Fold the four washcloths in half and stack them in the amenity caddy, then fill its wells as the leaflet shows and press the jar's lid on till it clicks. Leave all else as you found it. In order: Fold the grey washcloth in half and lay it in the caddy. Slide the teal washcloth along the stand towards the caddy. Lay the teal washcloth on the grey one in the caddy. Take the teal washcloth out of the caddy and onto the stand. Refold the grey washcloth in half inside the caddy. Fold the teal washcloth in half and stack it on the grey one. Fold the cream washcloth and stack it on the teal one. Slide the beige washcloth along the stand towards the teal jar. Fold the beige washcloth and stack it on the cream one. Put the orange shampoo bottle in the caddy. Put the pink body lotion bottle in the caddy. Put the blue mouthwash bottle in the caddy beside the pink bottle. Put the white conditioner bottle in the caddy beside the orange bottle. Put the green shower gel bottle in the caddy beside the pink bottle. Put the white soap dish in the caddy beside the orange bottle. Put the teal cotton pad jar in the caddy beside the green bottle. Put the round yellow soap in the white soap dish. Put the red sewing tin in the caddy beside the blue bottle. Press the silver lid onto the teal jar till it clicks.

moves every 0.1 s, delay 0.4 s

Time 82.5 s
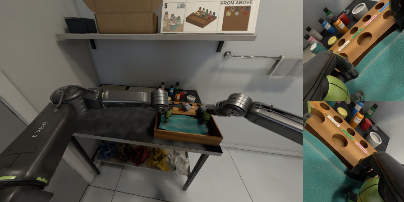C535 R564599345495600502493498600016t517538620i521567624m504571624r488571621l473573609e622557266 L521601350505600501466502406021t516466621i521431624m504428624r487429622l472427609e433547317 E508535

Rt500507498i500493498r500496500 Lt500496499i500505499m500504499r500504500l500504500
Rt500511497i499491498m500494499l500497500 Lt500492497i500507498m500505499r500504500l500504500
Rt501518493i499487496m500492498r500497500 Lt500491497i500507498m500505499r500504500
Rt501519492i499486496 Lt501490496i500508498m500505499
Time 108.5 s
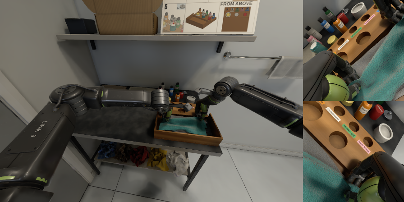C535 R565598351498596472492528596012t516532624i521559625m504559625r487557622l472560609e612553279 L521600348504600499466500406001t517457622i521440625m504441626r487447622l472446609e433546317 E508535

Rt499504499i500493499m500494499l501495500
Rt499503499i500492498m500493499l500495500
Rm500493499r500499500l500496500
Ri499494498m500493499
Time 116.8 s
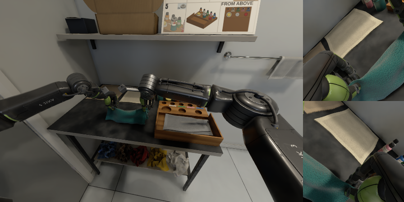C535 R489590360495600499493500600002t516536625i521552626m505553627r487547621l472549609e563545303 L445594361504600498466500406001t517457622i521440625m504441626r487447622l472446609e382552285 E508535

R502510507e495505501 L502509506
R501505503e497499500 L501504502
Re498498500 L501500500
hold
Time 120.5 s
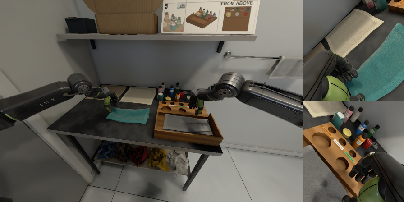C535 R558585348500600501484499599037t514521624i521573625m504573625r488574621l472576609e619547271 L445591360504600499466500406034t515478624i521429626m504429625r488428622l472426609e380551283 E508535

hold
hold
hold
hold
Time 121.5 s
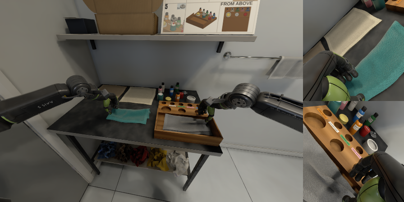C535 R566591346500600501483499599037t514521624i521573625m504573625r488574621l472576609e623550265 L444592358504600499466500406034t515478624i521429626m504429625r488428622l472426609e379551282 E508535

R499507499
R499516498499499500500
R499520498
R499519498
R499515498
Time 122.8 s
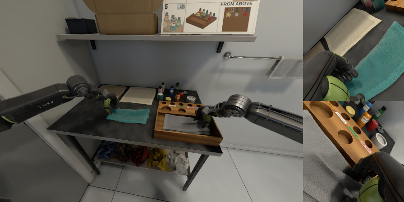C535 R566602345500600500482500598037t514520624i521573625m504572625r488574621l472576609e623554265 L445592358504600499466500406034t515478624i521429626m504429625r488428622l472426609e379551283 E508535

R501502498502500500500t502497500i500503500m500504500r500502500l500501500
Rm500505501
R501502497t502495501i500505501m500507501r500504500l500503500
Rt501494501
R501502497t501492500i500506500m500508500r500504500l500504500
R501502496t500492500m500507500
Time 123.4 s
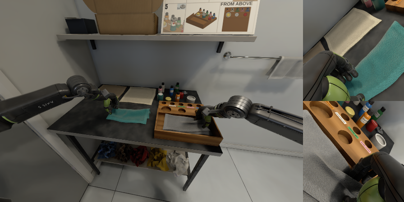C535 R566602345500600502482498598038t515520624i521574625m504573625r488575621l472577609e624555265 L445592358504600499466500406034t515478624i521429626m504429625r488428622l472426609e379551283 E508535

Rt500490500i500507499m500508500r500503500l500504500
R501502497t500491501m500507501
R501502496t500489500i500507500m500507500r500503500l500504500
R501503496m500506500r500503500
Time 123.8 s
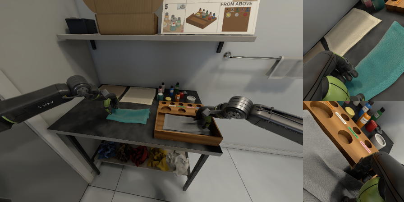C535 R566602345500600503482497598046t516517624i521578626m504579625r488579621l472580609e624555264 L445592358504600499466500406034t515478624i521429626m504429625r488428622l472426609e379551283 E508535

R501503496t500490499i500505500m500506500r500504500l500503500
R501502496
R501502496t499491500i499504500m500505500r500504500l501501500
Ri500499500m500503500l501502500
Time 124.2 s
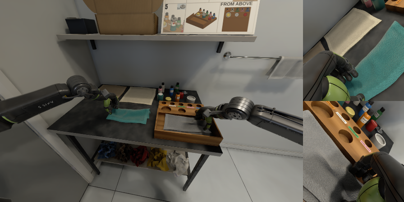C535 R566602344500600503482497598059t516511625i521585625m504586625r488582621l472585609e624555263 L445592358504600499466500406034t515478624i521429626m504429625r488428622l472426609e379551283 E508535

R501502497t500504501i500496501m500499500r500497500l500498500
R501502497t500516500i500491500m500495500l500497500
Rt501528498i500487500m500492500
R501502498501500500500t502535495i500484499m500491499
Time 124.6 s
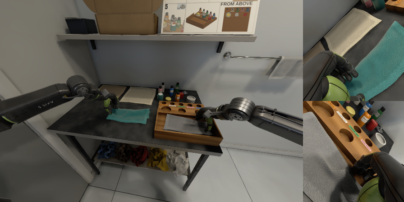C535 R566602343500600502482498598072t515503624i521589625m504590625r488586621l472587609e625555263 L445592358504600499466500406034t515478624i521429626m504429625r488428622l472426609e379551283 E508535

R501502499t502525496i500488499m500491499r500495500l500495500
Rt501510498i500491499m500491499r500490500l500490500
Rt499499501m500492500r500488500l500488500
Rt499495502m500494500r500490500l500490500
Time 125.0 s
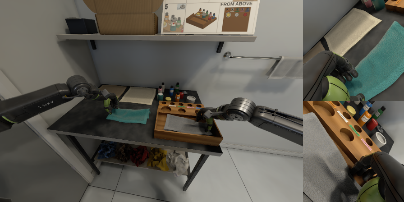C535 R566602342500600502482498598048t515519624i521578625m504585625r488582621l473584609e625555262 L445592358504600499466500406034t515478624i521429626m504429625r488428622l472426609e379551283 E508535

Rt499494502i500499500r500493500l500494500
Rt499494502m500498500r500495500l500496500
Rt499494502l500497500
Rt499494502r500498500
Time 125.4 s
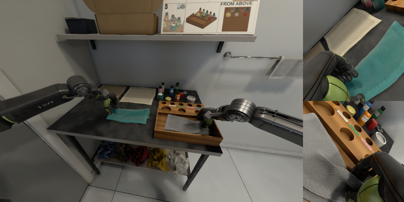C535 R566603342500600503482497598021t516535621i521568624m504574625r488572621l473574609e625555262 L445592358504600499466500406034t515478624i521429626m504429625r488428622l472426609e379551283 E508535

Ri500500501
Rm500499501r500499500l500499500
Rt499493501i500503501m500502501r500502501l500502501
R500501499i500502500m500500501r500503500l500504500
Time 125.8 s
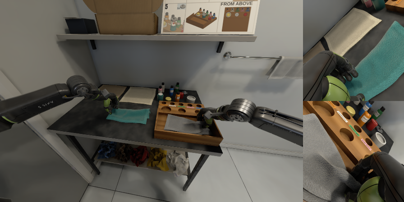C535 R566603342500600503482497598024t516531623i521568625m504571625r488566621l472568609e625555262 L445592358504600499466500406034t515478624i521429626m504429625r488428622l472426609e379551283 E508535

R500501500t499482501i500513500m500511500r500514500l500516500
Rt500474501i500521500m500516500r500522500l499523498
R501501500t500472500m500516500r500519500l500519498
Rt501475499m500510500r500513499
R500502499t501482498
R500501499t500488498r500502500
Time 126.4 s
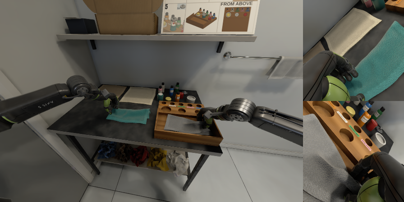C535 R566602343500600503482497598038t515523624i521575626m504577626r487574622l472578610e625555262 L445592358504600499466500406034t515478624i521429626m504429625r488428622l472426609e379551283 E508535

R500501500t500494499r500502500
Rt500499500r500502500
Rt500502501r500503500
Rt500504501
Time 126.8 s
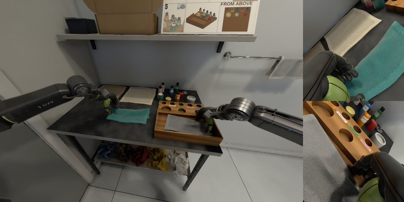C535 R566602343500600503482497598079t515496623i521590626m504589626r487589621l472592608e625555263 L445592358504600499466500406034t515478624i521429626m504429625r488428622l472426609e379551283 E508535

Rt500506501m500502499
R500500500t500507500r500504500
Rt500507500m500502499
Rt500507501
Rt500506501r500504500
hold
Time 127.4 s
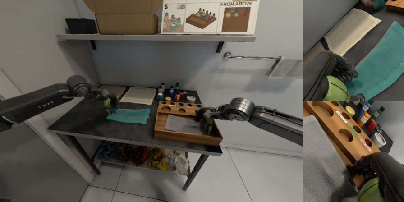C535 R566602343500600503483497598079t515496624i521591626m504590625r488590622l472592608e625555263 L445592358504600499466500406034t515478624i521429626m504429625r488428622l472426609e379551283 E508535

Rt500506501m500501501
Rt500505500
Rt500505500
R500497499504500501500r500504499
R500492498509500502500
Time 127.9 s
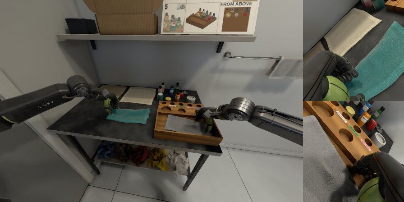C535 R566602343500600502483498598073t515503624i521591626m504591625r488590622l472592608e624555263 L445592358504600499466500406034t515478624i521429626m504429625r488428622l472426609e379551283 E508535

R501491499513501502500t500502500m500499500
R502493501514503502500t500501500r500499500
R502496506510503501500t500498500r500497501
R500498511t500497500e499499504
R500499515r500498500e495497511
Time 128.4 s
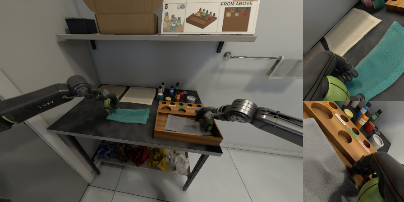C535 R566600343498599511483489598070t515506624i521591626m504591626r488594621l472592608e626556259 L445592358504600499466500406034t515478624i521429626m504429625r488428622l472426609e379551282 E508535

R501499516e495497511
R502499515
R503498515
R503499515
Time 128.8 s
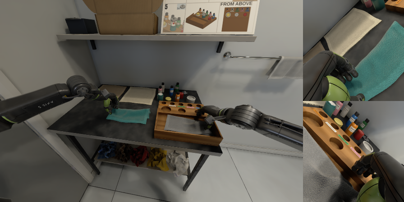C535 R566599347497598522486478597071t515504624i521591626m504590626r488591622l472592608e626556260 L445592358504600499466500406034t515478624i521429626m504429625r488428622l472426609e379551283 E508535

R503499514
R502499510
hold
hold
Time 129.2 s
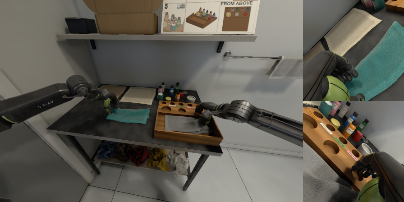C535 R567599354497598522486478597072t515503624i521591626m504590626r488591621l472592608e624556264 L445592358504600499466500406034t515478624i521429626m504429625r488428622l472426609e379551283 E508535

hold
R500494499t500502501i500499500m500498500r500498500l500499501 L509492497i500499500
R500489499499501501500t500506501m500499500r500495500l500496501 L519485494t500501500i500498500m500499500r500499500l500499500
R500485500497501501500t501516500i500494500m500496500 L529480492501500500500
